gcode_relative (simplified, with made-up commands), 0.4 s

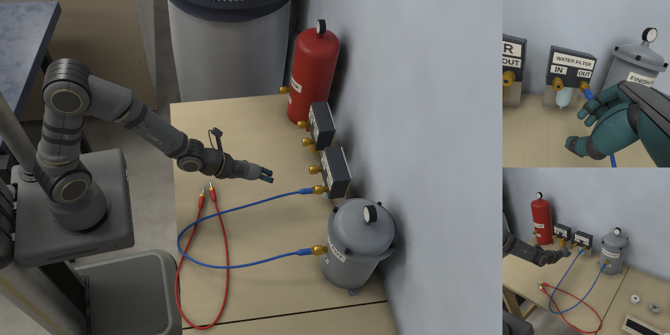R 535 -31 135, 50 27 -83, 73 -64 23, 25, tips 13 20 104, 18 58 105, 3 58 105. Base. Camera 325 -666 1130, 16 55 -82, 97 -24 3

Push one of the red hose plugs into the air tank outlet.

G91 G1 X-2.9 Y1.4 Z-1.1 A-0.4 B0.3 C1.5 S24.7
